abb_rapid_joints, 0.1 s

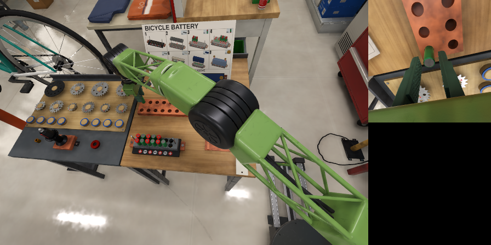R joints -4 67 38 0 75 -36, 1165 83 59, 0 0 -100, -64 77 0, 30. Torso joints 560. Camera 595 225 727, 41 -25 -88, -69 -71 -12
MoveAbsJ [-4.2,66.5,38.1,0.2,75.4,-35.7], vmax, fine, tool0;
g_MoveTo 30.1;
Set_torso [560.1];

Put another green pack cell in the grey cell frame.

MoveAbsJ [-4.3,66.6,37.9,-0.3,75.6,-35.4], vmax, fine, tool0;
g_MoveTo 10.1;
